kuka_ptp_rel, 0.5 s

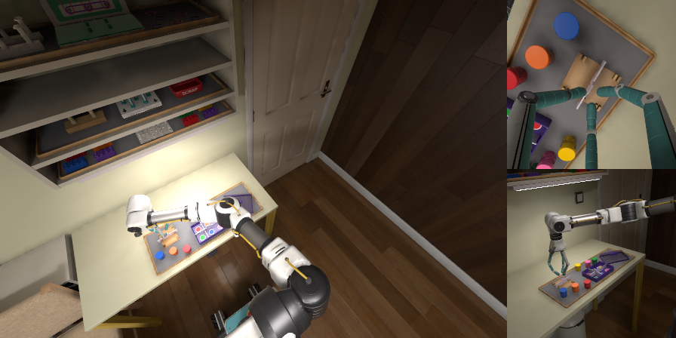R joints 74 -4 -83 66 71 -91 64, 618 147 78, 0 0 -100, 100 7 0, 18, tips 0 -16 199, 14 8 199, -13 8 199. Torso joints 415. Camera 50 -42 1112, 51 -33 -80, -54 -84 0

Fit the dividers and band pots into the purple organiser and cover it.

PTP_REL {A1 -2.08, A2 -0.74, A3 -1.08, A4 -2.34, A5 -1.52, A6 2.29, A7 -1.13}
GRIP(8.9)
SET_thumb({thumb_x 0.0, thumb_y 4.4, thumb_z 0.8})
SET_index({index_x -4.2, index_y -3.0, index_z -0.2})
SET_middle({middle_x 3.3, middle_y -1.5, middle_z -0.4})
